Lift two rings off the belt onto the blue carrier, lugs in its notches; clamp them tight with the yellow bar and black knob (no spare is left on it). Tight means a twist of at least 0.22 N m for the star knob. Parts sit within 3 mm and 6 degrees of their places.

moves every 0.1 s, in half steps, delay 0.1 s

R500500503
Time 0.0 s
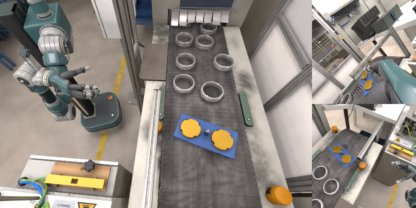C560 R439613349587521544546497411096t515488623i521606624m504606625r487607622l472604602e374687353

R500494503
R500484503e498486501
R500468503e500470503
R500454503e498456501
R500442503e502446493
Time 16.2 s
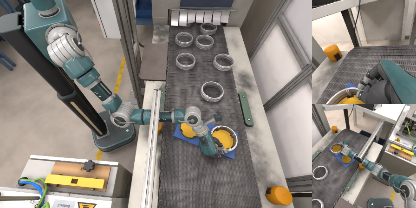C560 R575682298575566497489508401001t515536624i520551625m505552625r488548621l473549609e459665337

R498498501500500500500t504518493i500494497m500493496r500499499
Rt501506498i500498499m500498499r500499500
Rt500499500i500501500m500501500r500501500l500501500
Rt500499500i500501500m500502500r500501500l500502500
Rt500499500i500502500m500502500r500502500l500503500
Rt501498500i500503500m500503500r500503500l500503500
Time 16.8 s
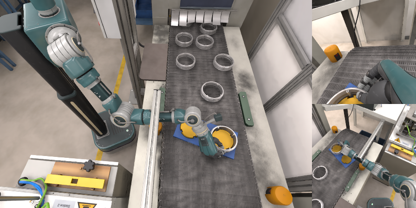C560 R575682298575566497489508401005t515533625i520552625m504553626r488549622l473550609e460665337

Rt501495499i500508500m500507500r500507500l499507500
Rt500491500i500514501m500511500r500515500l500517500
Rt500493500i500512500m500511500l500515500
Rt500497500
Ri501503500r500506500l500504500
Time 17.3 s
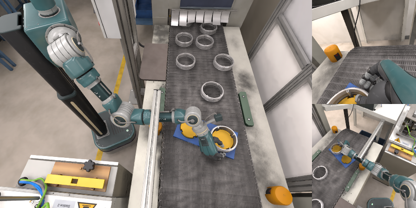C560 R575682298575566497489508401024t515525624i520565625m504564625r487563622l473566609e460665337

R497492502499500498500m500502500l500503500
R497476502494500492500
R496458508487500487500
R501442524479502486500
R508436550475506487500
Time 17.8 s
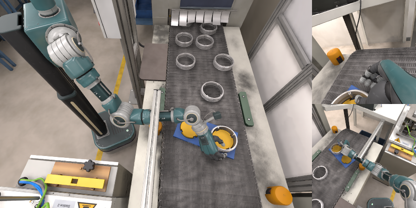C560 R575678299578563494489504401028t515525624i521568625m504569625r487569622l473571609e458666337

R515444582475508494500
R517460605480506500500e534498552
R515474615488504501500e532496556
R506484616497504500500e525500559
R498496617504502499500
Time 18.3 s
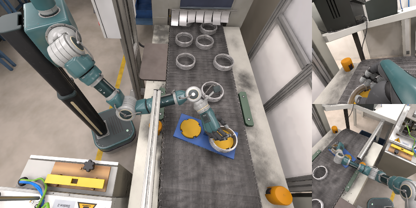C560 R579666318579557479484487402028t515525624i521568625m504569625r487569622l473571609e464667348

R490502616509502498500
R482512615509502498500
R476520614509504498500
R471524610509506498500e493510560
R468524607509506498500e494506555
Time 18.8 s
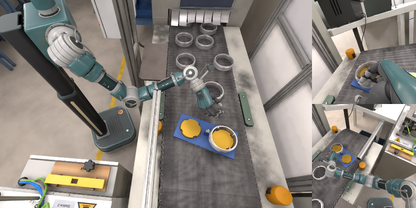C560 R576668348580557481481493402028t515525624i521568625m504569625r487569622l473571609e465669365

R470522599507504500500e498502537
R475518587507504500500e503498528
R481512565506502501500e510494513
R487508545e510492503
R493502520501500502500e508492497
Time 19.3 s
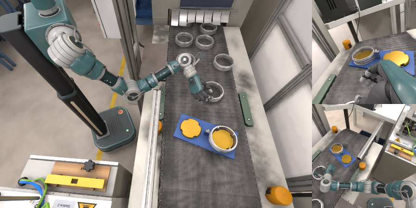C560 R571674371579558481477499403028t515525624i521568625m504569625r487569622l473571609e465670374

hold
hold
R498500501
R503506500496500505500
R510514497494500512500
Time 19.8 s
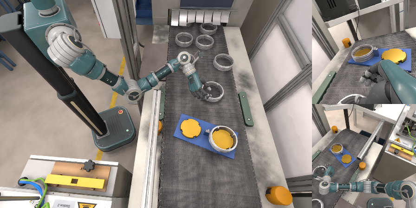C560 R570674373579559481477499403028t515525624i521568625m504569625r487569622l473571609e465669374

R516524495491500517500
R519528495491500517500t500503500i500497500m500497500r500497500l500497500
R515536496493500513500t500505500i500495500m500495500r500495500l500495500
R510538497496500508500i500495500m500495500r500495500
R504536499t500504500i500496500m500495500r500496500l500495500
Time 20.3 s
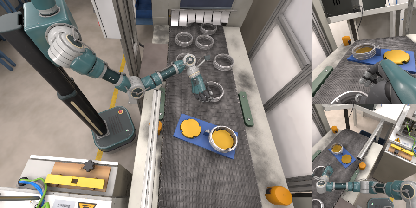C560 R574682372570567477477490403021t515529624i521564626m504565625r487565622l473567609e470666376

R503528500m500499499l500497500
R500516500t500509498i500495499m500498499
Rt499500500i500499500
Rt500505499i500496499m500498500
Rt501509497i499494498m500496499r500494500l499494500
